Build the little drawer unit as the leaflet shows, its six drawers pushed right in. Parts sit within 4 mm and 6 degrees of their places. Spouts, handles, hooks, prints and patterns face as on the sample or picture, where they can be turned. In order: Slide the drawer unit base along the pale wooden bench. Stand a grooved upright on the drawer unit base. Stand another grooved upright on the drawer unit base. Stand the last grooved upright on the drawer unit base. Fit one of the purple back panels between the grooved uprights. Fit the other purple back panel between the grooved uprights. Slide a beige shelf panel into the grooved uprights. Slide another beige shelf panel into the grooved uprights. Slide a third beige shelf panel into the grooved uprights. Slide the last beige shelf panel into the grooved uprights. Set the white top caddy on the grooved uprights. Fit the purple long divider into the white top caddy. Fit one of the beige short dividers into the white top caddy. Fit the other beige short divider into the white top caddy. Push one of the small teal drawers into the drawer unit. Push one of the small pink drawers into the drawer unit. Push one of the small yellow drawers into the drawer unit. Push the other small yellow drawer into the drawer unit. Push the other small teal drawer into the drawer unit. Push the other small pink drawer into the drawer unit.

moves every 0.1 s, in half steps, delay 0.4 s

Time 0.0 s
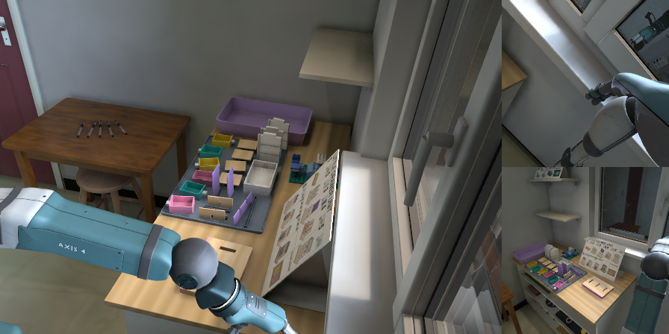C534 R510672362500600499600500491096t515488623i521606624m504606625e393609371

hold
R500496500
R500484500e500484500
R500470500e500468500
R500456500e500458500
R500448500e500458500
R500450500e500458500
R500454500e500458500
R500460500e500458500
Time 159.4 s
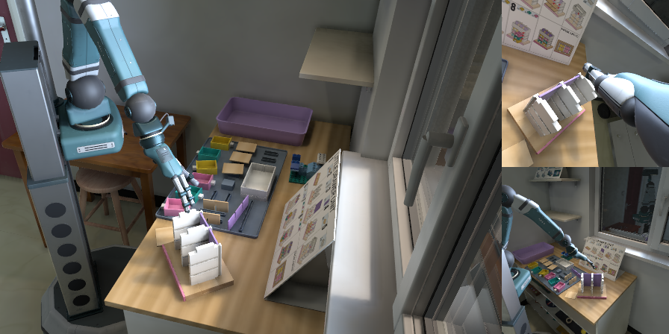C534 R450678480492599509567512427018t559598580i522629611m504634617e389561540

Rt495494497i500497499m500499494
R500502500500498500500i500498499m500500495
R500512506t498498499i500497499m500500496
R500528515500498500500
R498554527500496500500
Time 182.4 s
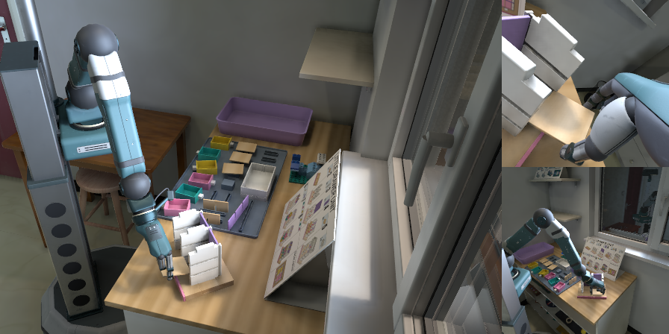C534 R450717446506600503546500411043t515506624i515583625m506545562e408587503

R501502502
R501508502
R503512503499500498500
R505514502
R506514504
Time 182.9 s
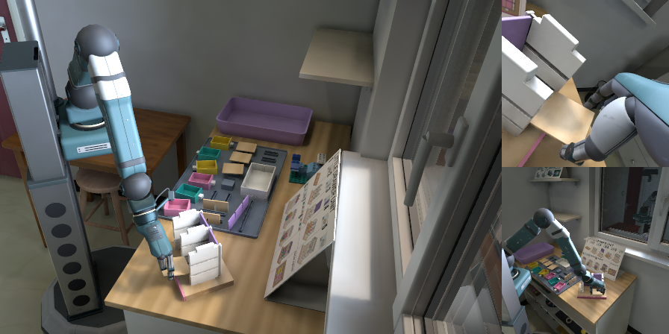C534 R450717446506600503546500411043t515506624i515583625m506545562e408587503

R510512504501502497500
R519508509500502496500
R527502513500500496500
R525500513503500497500
R522500511503500497500t499512500
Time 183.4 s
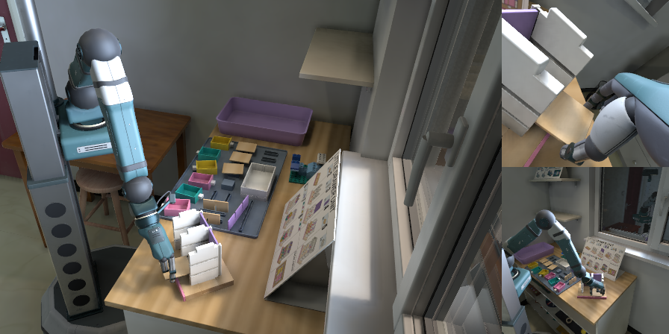C534 R451721447507600503546500411043t515506624i515583625m506545562e409590502

hold
R505500502
hold
hold
Rt501509500i501491500
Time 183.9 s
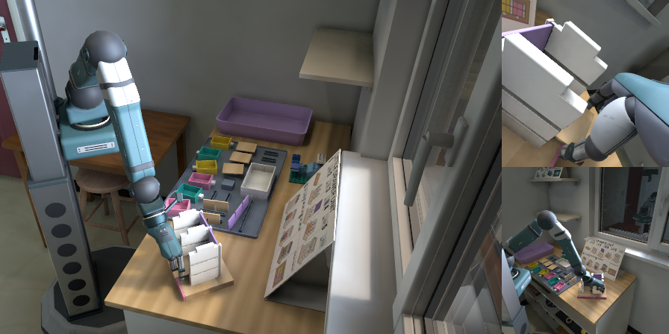C534 R457721449510599505545500411043t515506624i515583625m506545562e412591503

Rt500503500i500497500
Rt500499500i500501500
Rt500497500i500503500
Rt500495500i500505500
Rt500494500i500508500m500499505
Rt501498500i500505500m500499506
Rt501501500m500500506
Rm500500506
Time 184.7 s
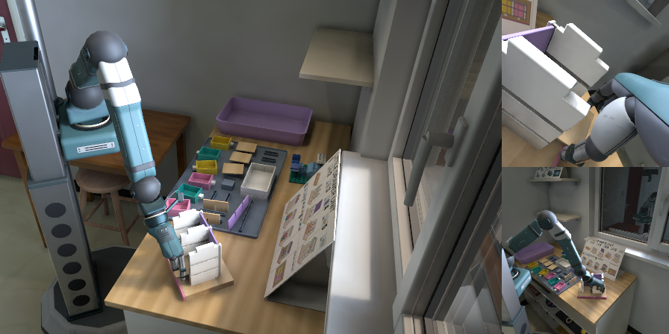C534 R457721449510599505546500411046t514504624i515585625m506545562e412591503

Rm500499505
R497500499m500499504
R487500495500502500500
R475500491500506500500
R464498496500506500500m500500501
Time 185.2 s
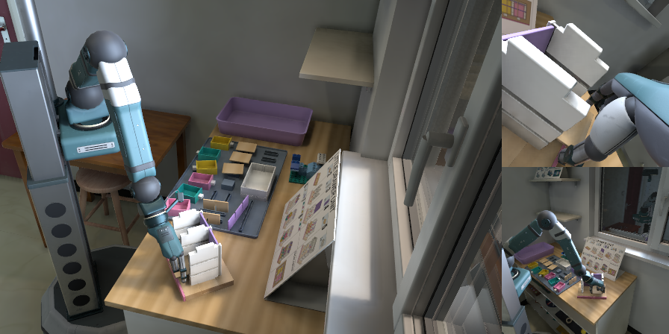C534 R457721449510599505546500411051t515502624i515592626m506545570e412591503

R459498506498504501500
R460500529497498503500
R470500547499494503500
R491500545
R512500534501498497500
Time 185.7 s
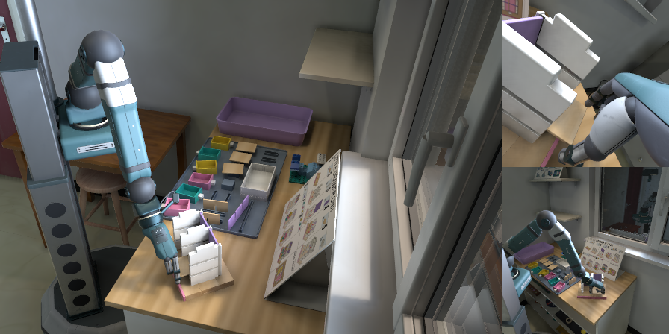C534 R453721448510599504543500410050t515502624i515592626m506544574e410590502

R525502524503500497500
R532500519504500494500
R530500516
R524500512503500497500
R519500509
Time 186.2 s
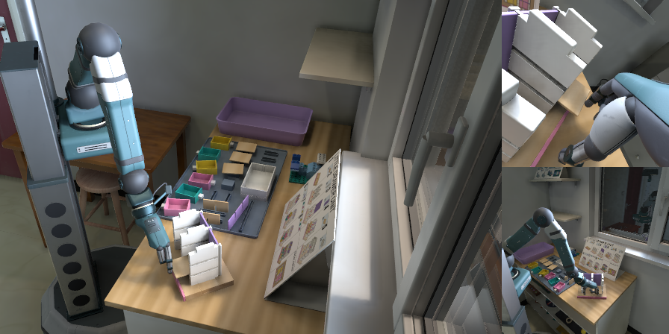C534 R448721458510599504545499411050t515502624i515592626m506544574e409587505

R514500507500498500500
hold
R503500501500500500500
hold
hold
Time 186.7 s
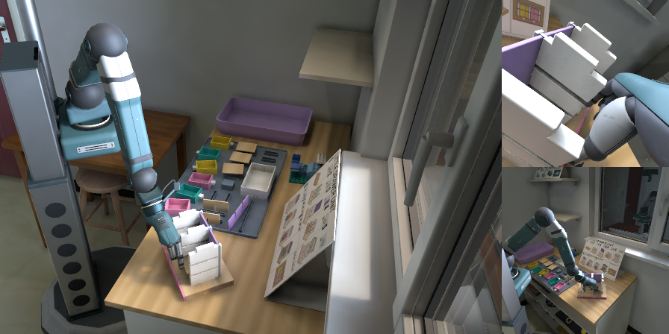C534 R454721461513599506545500411050t515502624i515592626m506544574e413587507

R486496493500504500500
R470492486500506500500
R465484484500508500500
R470474486500506500500
R486450502498500501500
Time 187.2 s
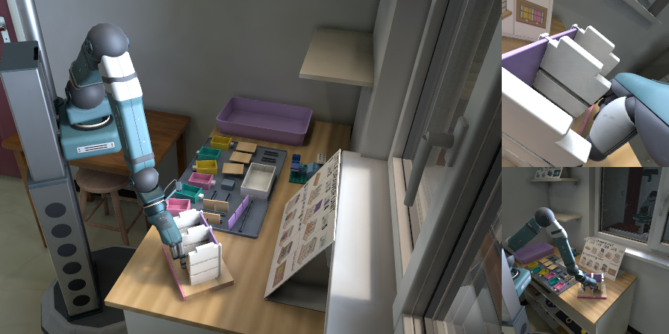C534 R455721462513599506545500411050t515502624i515592626m506544574e413587507

R503426518497492503500
R517400530497486503500
R522390537495484504500
R522412543495480504500
R526446548493478505500
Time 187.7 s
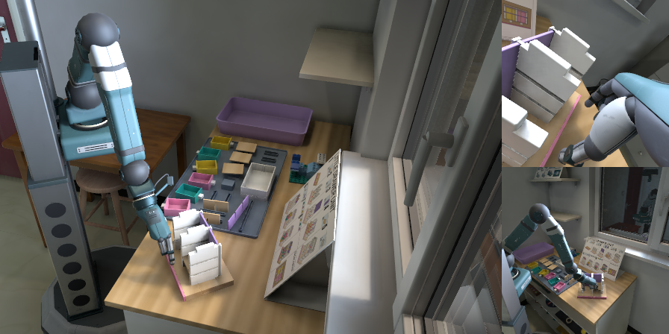C534 R449713460513599505542499409050t515502624i515592626m506544574e407582509

R532476556493474505500
R536494565492470506500
R544504590487460505500
R553510612483450507500
R556520624482444508500
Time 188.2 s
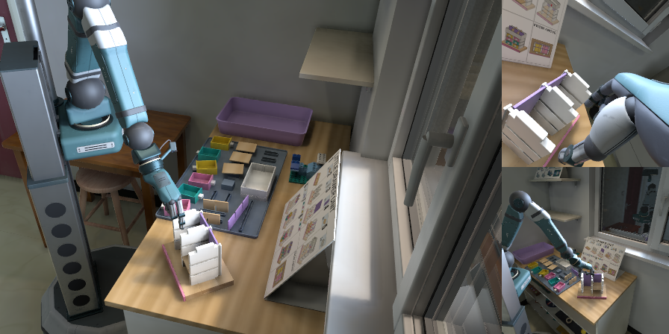C534 R454692470509600501557496418050t515502624i515592626m506544574e399568527

R555530629481442506500
R552538630481442506500
R548542632480442504500
R544544633479442502500
R542544634480442499500
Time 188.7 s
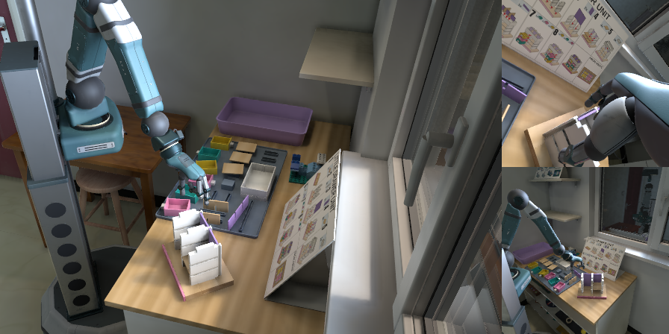C534 R466694496504599489586491450050t515502624i515592626m506544574e402566536

R539544635480442499500
R535544637480442498500
R532544636479442496500
R531544637479442496500
R526544636480444493500
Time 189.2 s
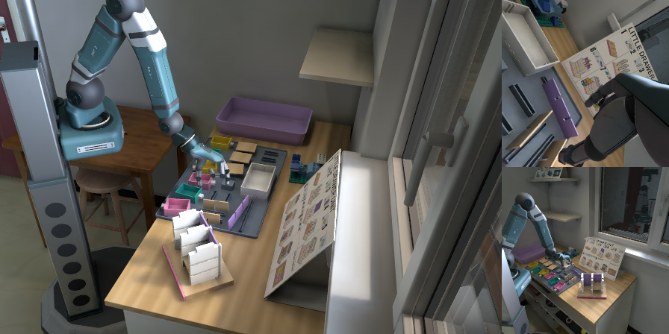C534 R477705528511596473599489503050t515502624i515592626m506544574e417571543

R522542636480446493500
R518540627482450492500
R516536612484458492500
R511528584489468494500
R505518554494480496500
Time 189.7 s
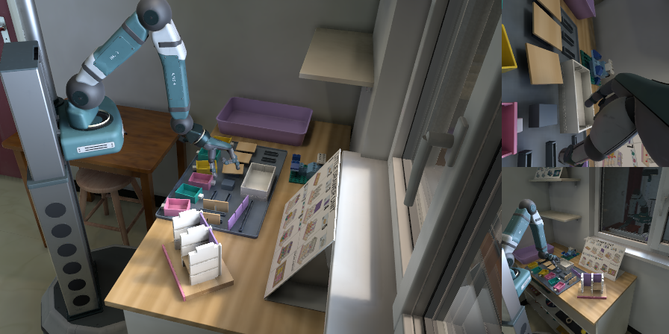C534 R486716561531588465584492554050t515502624i515592626m506544574e432582559

R501510530
hold
hold
hold
R500500500499500498500t499496500i506504500
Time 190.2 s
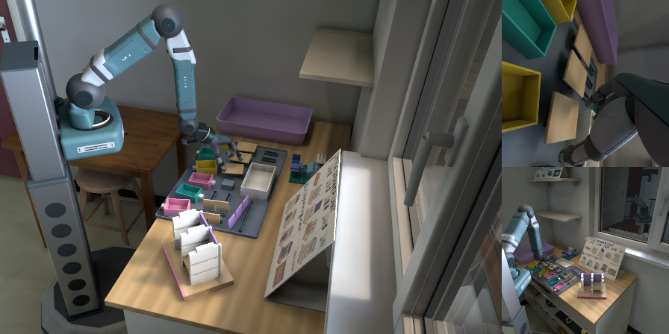C534 R489723583546582466564496576050t515502624i515592626m506544574e438591573

hold
R500500500500500500500
hold
hold
hold
hold
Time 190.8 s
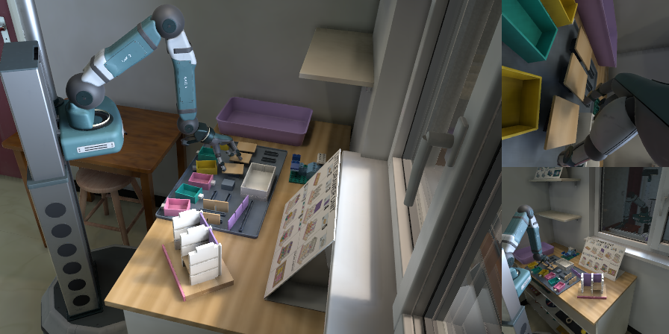C534 R490723583546582466564496577056t514498624i520595626m506544574e439591574

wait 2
R504508498499500498500
R506516498
R506518500499500498500
R502516499501502502500
R502508499509512511500
R506500498519522520500
R507498495526532526500
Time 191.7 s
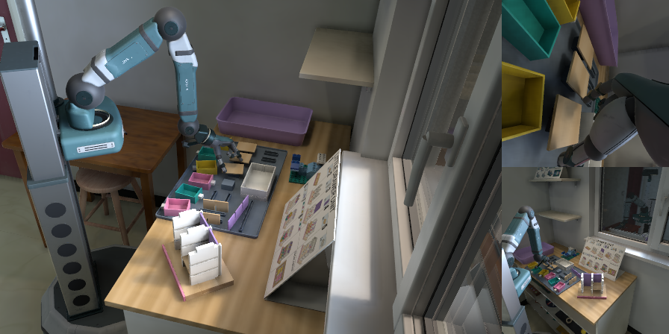C534 R490725583547582466564495577056t514498624i521595626m506544574e440593574

R506498493529538527500
R506498493530540525500
R503498492531542522500
R503498492531544517500
R503500492530546516500
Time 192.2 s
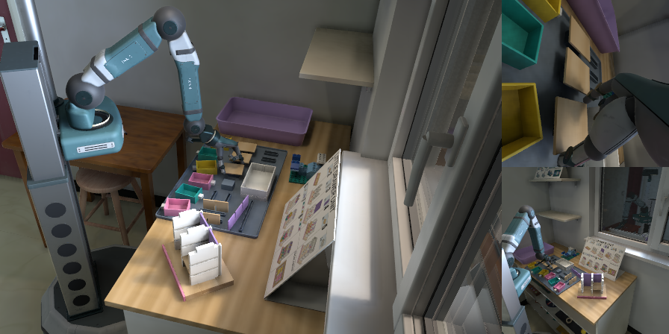C534 R491727583528592472577496563056t514498624i521595626m506544574e440592573

R501500493531546513500
R501500491532546509500
R501500491533546506500
R500502494532546504500
R497502493532546500500
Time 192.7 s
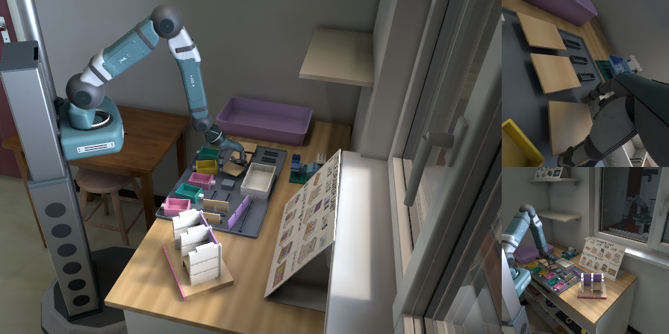C534 R491727582503600494596498526056t514498624i521595626m506544574e439590570

R495502493533544497500
R495504493536544494500
R495504493537542491500
R493504494538540487500
R493504494537538485500
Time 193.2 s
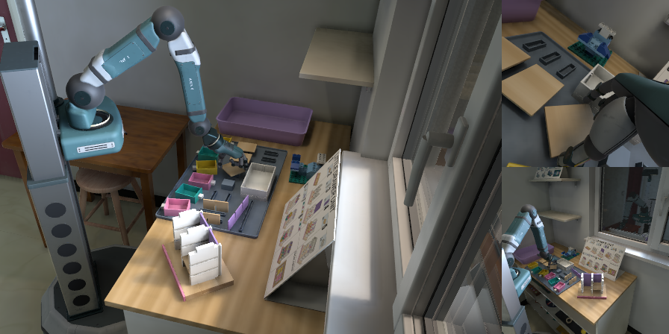C534 R490727581504597523599500484056t514498624i521595626m506544574e440591567

R494506496531530487500
R497504497522520491500
R497502499512510493500
hold
R500500500500500500500
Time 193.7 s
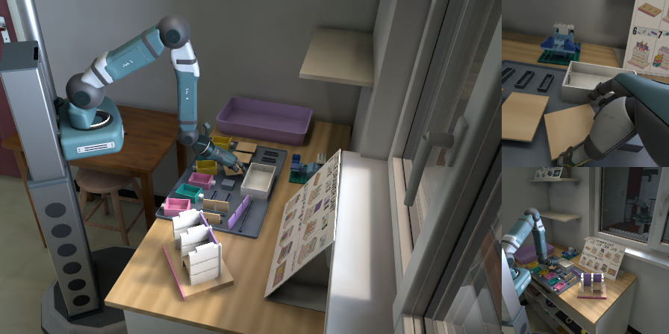C534 R490728581526583549586502450056t514498624i521595626m506544574e444596566

hold
hold
R503494501493494503500t501504500i494495500
R503482501483486507500
R504460500479482511500t501504500
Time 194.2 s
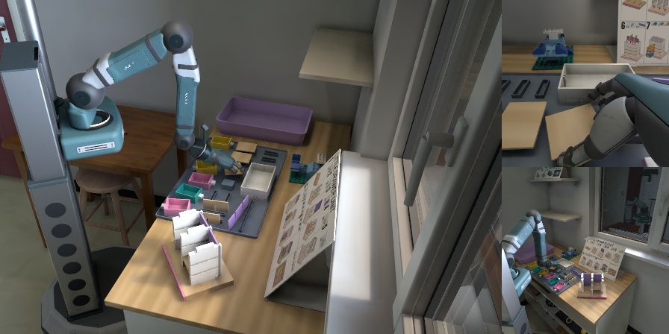C534 R490728581533578554583503444056t514498624i521595626m506544574e446600566

R504444500474478511500t500505500i499494500m500500499
R506454498467468509500t501500500i500501500m501500500
R505476496457458507500t500506500i500494500m500500499
R507490495455452506500t500499500i500502500m500500501
R506496493456450508500
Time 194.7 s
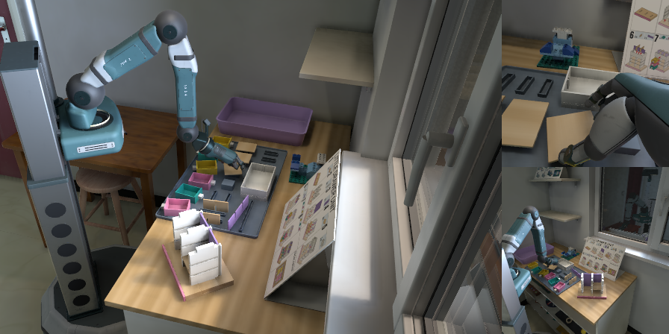C534 R490722581523585547588502453049t515502624i515591626m506544574e442593566

R504504494457450507500
R506510493461454505500
R503522497476468504500
R502530499488486503500
R500520500
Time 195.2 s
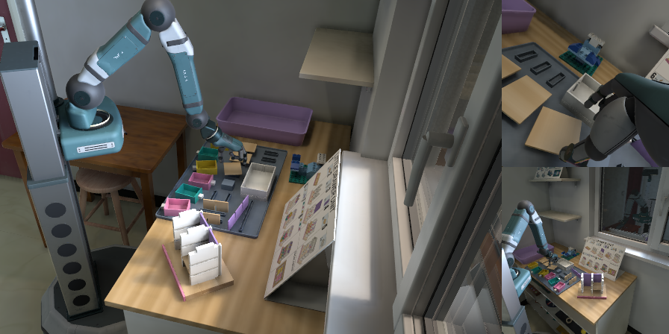C534 R491718578504599516600497492048t515504625i515590626m506544575e434584565

R500508500500500500500
hold
hold
R497510503
R496520506
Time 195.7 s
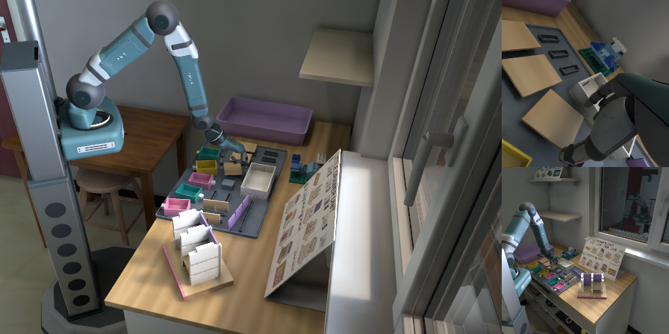C534 R491723577500600501599500512048t515503625i515590626m506544575e436586566

R498526505
R500524504500500500500
R499516503
hold
hold
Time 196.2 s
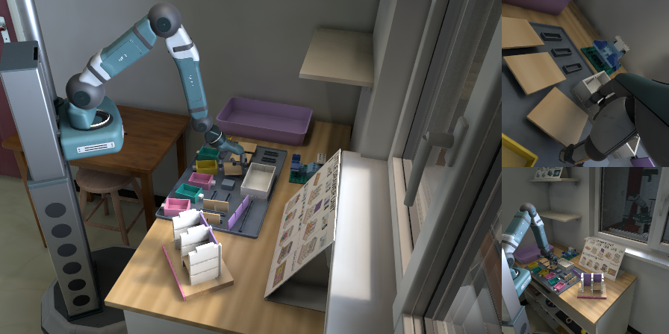C534 R491726577500600501599500512048t515503625i515590626m506544575e438588566

hold
Rt500504500i500496500
hold
Rt500504500
Rt500504500i500496500
hold
Rt500502500i500498500m500500499
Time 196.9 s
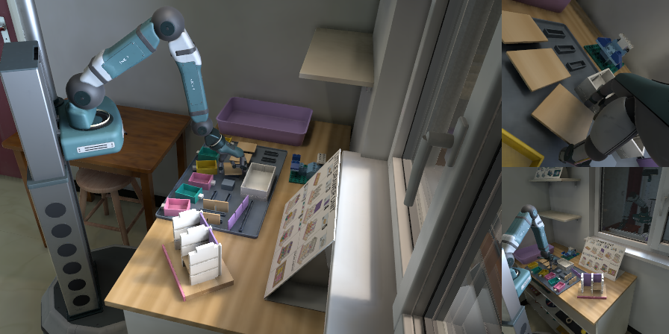C534 R491729578500600501599500512047t515504625i515589626m506544575e440591567

Rt500507500i500494500m500500497
Rt501511500i501489500
Rm500500497
Rt500512499i501488499m500500497
Rm500500497
Rm500500497
Rm500500497
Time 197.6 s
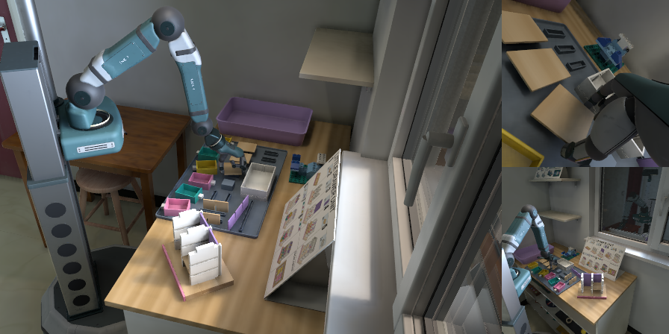C534 R491729578500600501599500512041t515508625i515585626m506544572e440591567

R502492499
R501476497t501512500m500500497
R495456483500504500500
R485438454500512500500m500500497
R477434423503520501500
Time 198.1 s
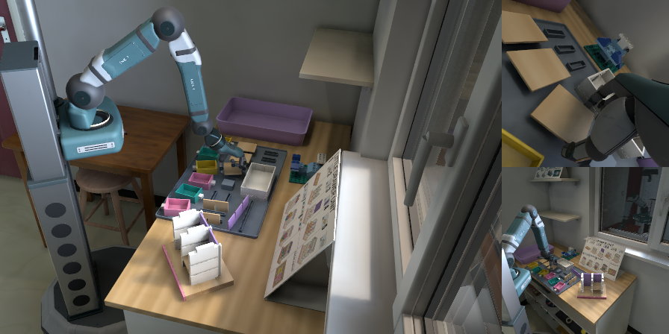C534 R491728578500600501599500512041t515508624i515585625m506544567e440591567

R466444397503528501500
R461454384500530500500m500501499
R458458379500532500500
R458458377501534502500
R454458374501536502500
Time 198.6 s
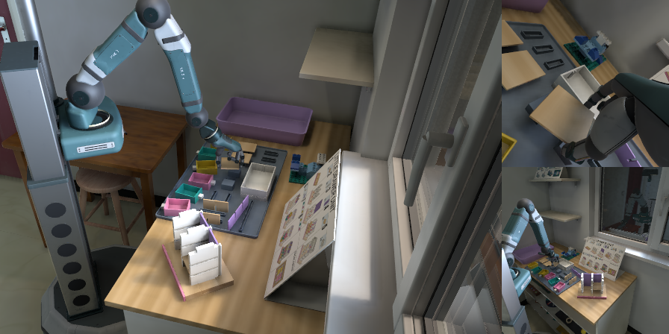C534 R487715566500600502600500501041t515508625i515585625m506544564e431581561

R452458375500538500500
R449458376500538500500
R445458378500538500500
R443458378500538500500
R441460377500538500500
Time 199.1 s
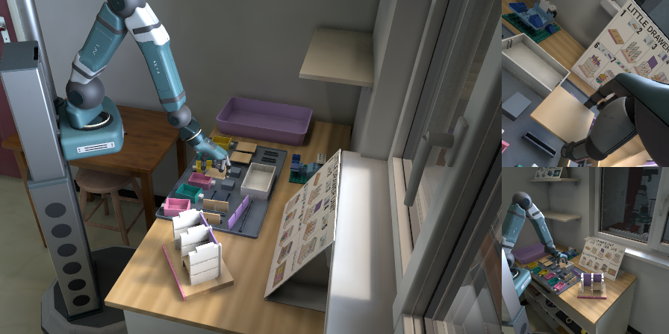C534 R476704536501600504596500470041t515508625i515585625m506545563e416570548

R438466376501538502500
R435478375500538500500
R431488375500538500500
R429498380500536500500
R431504390500534500500
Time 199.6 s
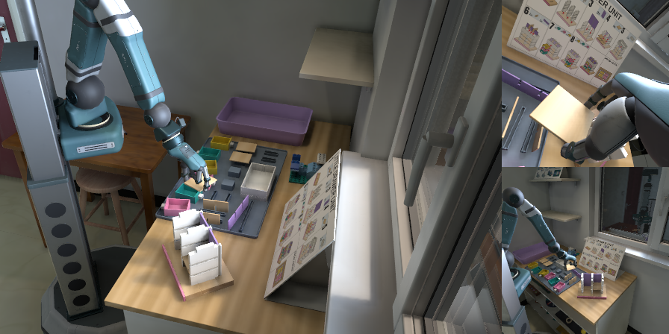C534 R462693506503600505580500440041t515508625i515585625m506545563e400564542

R439506406500528500500
R451508429500520500500
R459524443498516501500
R459548443497516499500
R463578446500516500500
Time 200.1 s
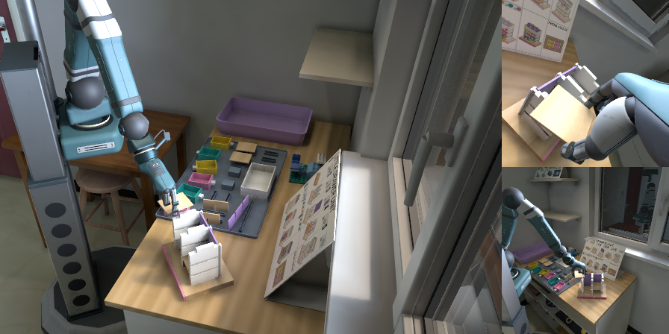C534 R446691477505600505556501417041t515508625i515585625m506545563e394564534

R470606458500512500500
R483610475
R497596488
R510564498500498500500
R523528508500494500500
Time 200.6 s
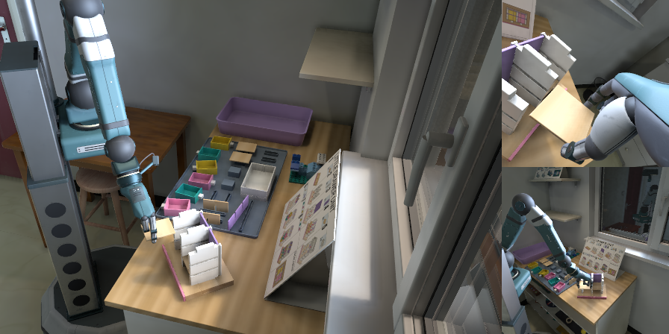C534 R436704462506600504543501410041t515508625i515585625m506545563e396570520

R522506511
R511500506
hold
hold
R503500503499500498500
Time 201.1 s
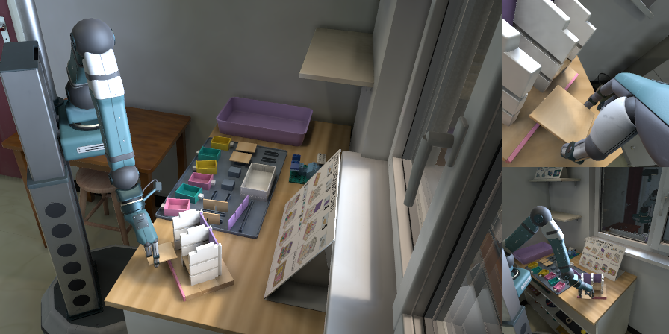C534 R438721461506600504544501410041t515508625i515585625m506545563e405584505

R505500507
R507500506499500498500
R506500504
R506500504
R508500503502500499500
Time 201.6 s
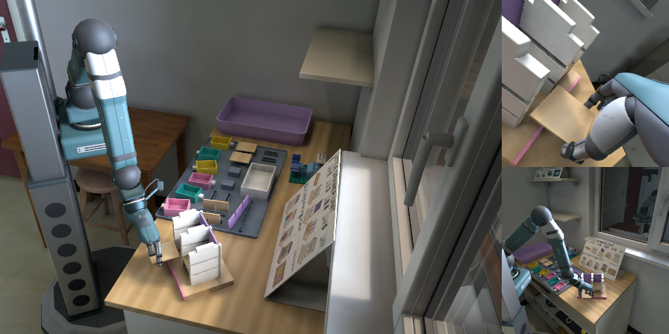C534 R439721462507600504544500410041t515508625i515585625m506545563e406585505

R508500503
hold
R503500501499500498500
hold
hold
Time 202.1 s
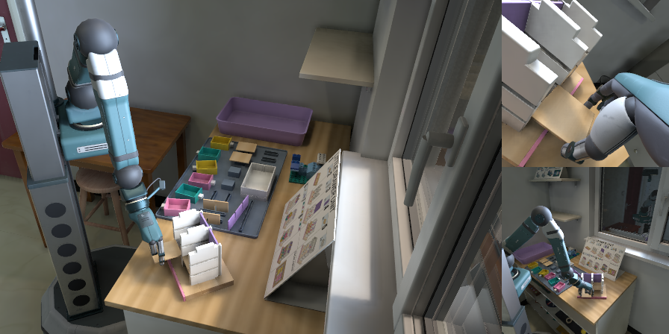C534 R441721463508600504544500410041t515508625i515585625m506545563e407585506

hold
R506498504502500499500
R514496507501500497500
R522498512502500495500t502512499
R528500515502502495500
R530500514502500495500
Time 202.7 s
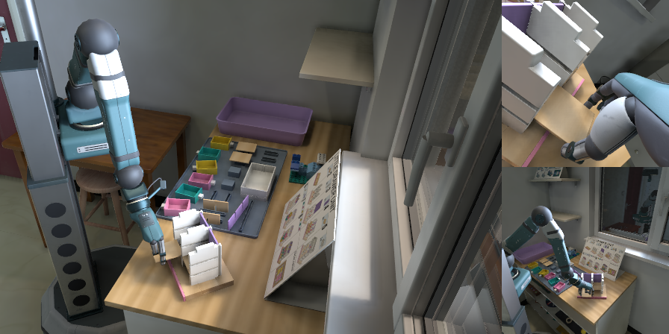C534 R442721463509600504544500410041t515508625i515585625m506545563e408585506

R525500513502500495500
R515500509
hold
hold
hold
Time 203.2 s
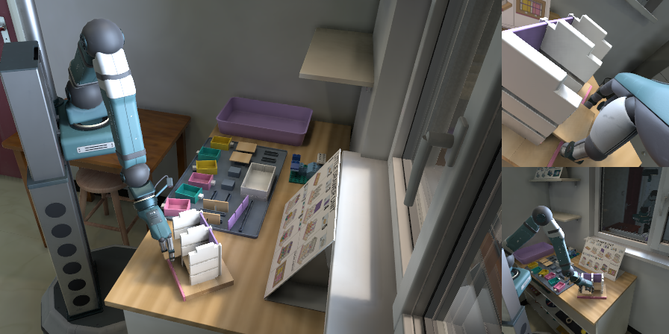C534 R448721466513599506544500410041t516508624i515585625m506545563e410585507

Rt500506500i500494500
Rt500499500i500499500
Rt500498500i500502500
Rt500496500i500504500
Rt500494500i500506500m500499503
Rt499495500m500499506
Ri500502500m500500506
Rm500500506
Rm500500506
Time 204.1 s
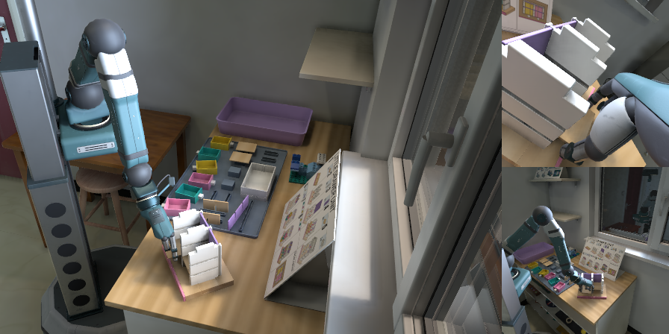C534 R449721467514599506544500410045t516506624i515588625m506545563e411585508

hold
R494500496500502500500
R483500490500504500500
R470500491500506500500
R460498497499506503500
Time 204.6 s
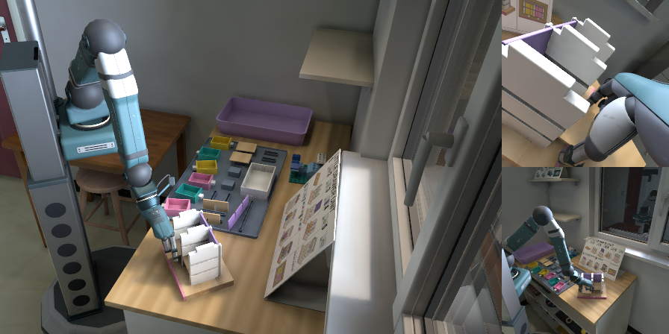C534 R449721467514599506544500410051t515501624i515592625m506544572e411585508

R457500516498500505500
R462500539496492506500
R481500547496488506500
R503500540498492501500
R520502528503498497500
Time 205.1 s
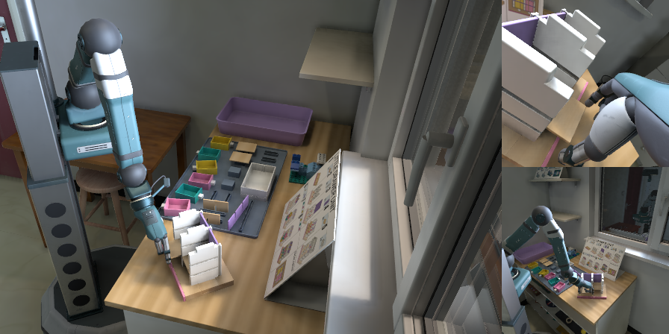C534 R444721466513599506540500409051t515501624i515592625m506544574e409585507

R530502520504500494500
R530500516504500494500
R527500513502500495500
R521500509503500497500
R516500507
